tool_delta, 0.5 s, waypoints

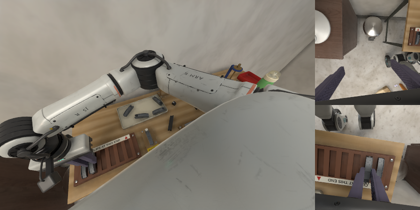R -265 460 79, 0 100 0, -91 0 -40, 17. L -549 189 -151, 0 100 0, 82 0 57, 128. Base. Head -35 52. Camera 1315, 0 79 61, 100 0 0

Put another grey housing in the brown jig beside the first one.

R499500521500500500483 L500500500 B500500500
